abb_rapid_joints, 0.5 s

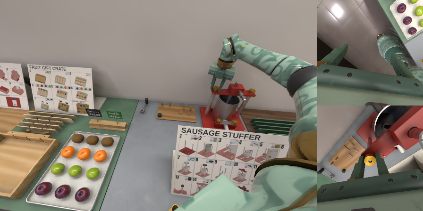R joints 74 73 -67 70 -133 113 25, 446 -576 229, -1 1 -100, -91 -41 1, 28. L joints 137 96 -112 124 152 -139 84, 301 442 342, 0 0 -100, 0 -100 0, 110. Torso joints 404. Base. Camera 117 -41 626, 63 -36 -69, -49 -87 0
T_ROB_R: MoveAbsJ [73.7,72.6,-66.6,70.4,-133.2,112.6,25.3], vmax, fine, tool0;
T_ROB_R: g_MoveTo 28.4;
T_ROB_L: MoveAbsJ [137.0,95.8,-112.4,123.8,151.6,-139.3,83.6], vmax, fine, tool0;
T_ROB_L: g_MoveTo 110.0;
Set_torso [404.5];
Set_base [0.0,0.0,0.0];

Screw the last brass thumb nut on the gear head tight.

T_ROB_R: MoveAbsJ [69.5,72.1,-60.7,70.8,-136.4,114.9,74.2], vmax, fine, tool0;
T_ROB_R: g_MoveTo 18.2;
T_ROB_L: MoveAbsJ [137.0,95.9,-112.3,123.9,151.7,-139.4,83.6], vmax, fine, tool0;
Set_base [0.1,0.0,0.0];
